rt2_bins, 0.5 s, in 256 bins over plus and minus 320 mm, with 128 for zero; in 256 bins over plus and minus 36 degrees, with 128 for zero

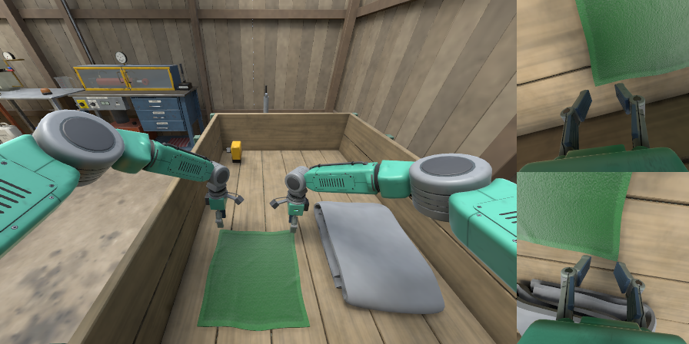R 573 -132 638, -11 1 -99, 99 -8 -11, 40. L 585 151 652, -10 0 -99, -99 0 10, 40. Base. Camera 133 1 1212, 81 1 -58, 1 -100 0

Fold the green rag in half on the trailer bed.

0 135 128 108 128 129 142 168 131 128 103 128 130 128 166 128 128 128
